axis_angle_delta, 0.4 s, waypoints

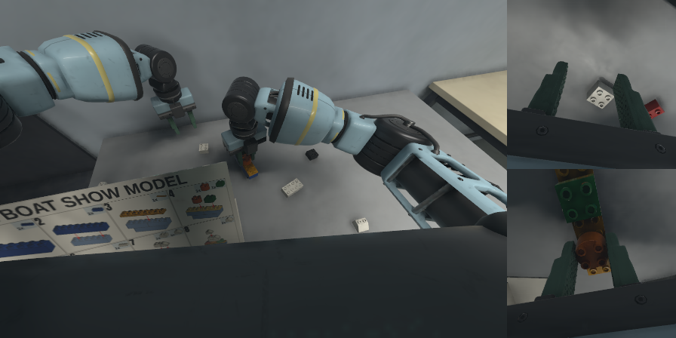R 498 -3 67, 0 0 -100, 42 -91 0, 31. L 638 201 79, 0 0 -100, 42 -91 0, 50. Base. Head -4 58. Camera 188 -5 501, 53 -4 -85, -7 -100 0

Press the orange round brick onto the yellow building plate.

right position: 0.0 -0.1 -0.4; rotation: -0.09 0.02 1.00 0.5; gripper: 0.0
left position: 0.0 0.0 0.0; rotation: 0.80 -0.60 -0.02 0.2
base: 0.0 0.0 0.0
head: -0.1 -0.1
